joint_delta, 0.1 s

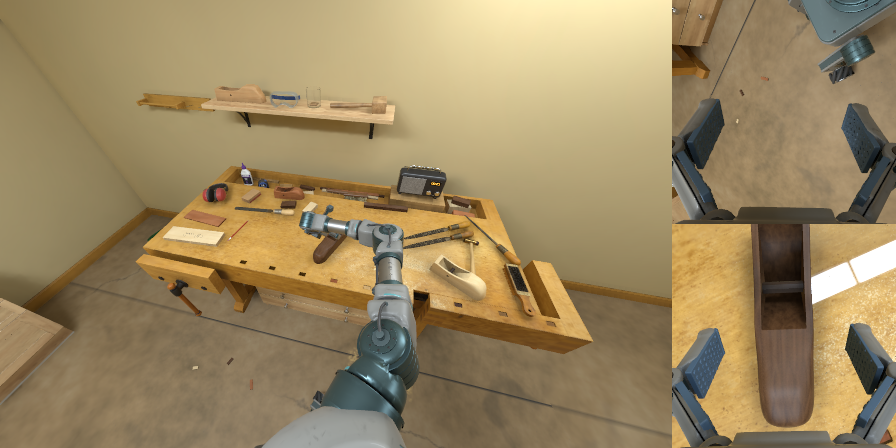R joints 65 69 -76 79 -133 87 105, 470 -653 1014, 0 -60 -80, -100 0 0, 96. L joints -50 -5 27 128 53 -82 22, 104 236 813, 24 -52 -82, -73 46 -51, 94. Torso joints 487. Base. Head -55 45. Camera 31 -71 1793, 40 -58 -70, -82 -57 0

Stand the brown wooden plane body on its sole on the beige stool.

R473484494458493454503500 B500500500 E500500
